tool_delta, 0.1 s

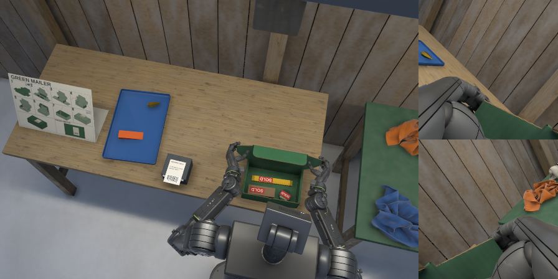R 420 1602 652, -35 27 90, 93 0 37, 40, tips 13 13 104, 18 65 105, 4 66 105, -10 66 102, -23 67 92. L 108 1601 716, 68 27 68, 70 1 -71, 40, tips 13 -13 105, 18 -66 106, 3 -65 106, -11 -66 102, -23 -68 92. Base. Camera 2594, -2 90 43, 100 2 0

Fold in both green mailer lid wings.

R501490499476500507501t500500500i500500500m500500500r500500500l500500499 L501511499524500493501t500500500r500500500l500500500 B500500500
